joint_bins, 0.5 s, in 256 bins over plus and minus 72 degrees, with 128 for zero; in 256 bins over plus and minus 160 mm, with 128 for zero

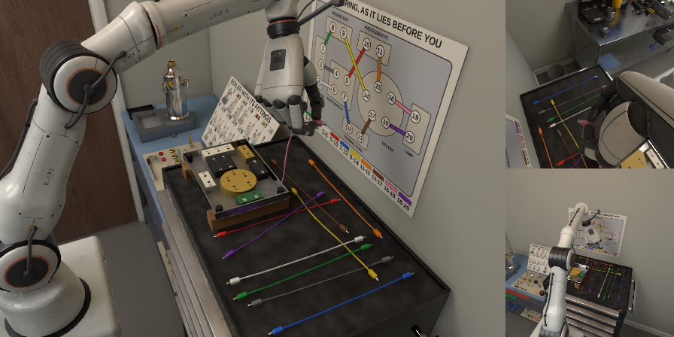R joints -9 24 58 -76 132 105, 671 -32 292, 46 -11 -88, -72 -62 -30, 0, tips 24 52 154, 26 79 156, 9 64 91, -15 60 81, -31 59 74. Torso joints 527. Base. Camera 238 -651 740, 34 72 -60, 91 -42 0

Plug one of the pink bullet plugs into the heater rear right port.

108 130 126 117 120 73 1 129 129 128 128 126 128 128 128 128 128 129 127 128 128 128 128 128 128 128
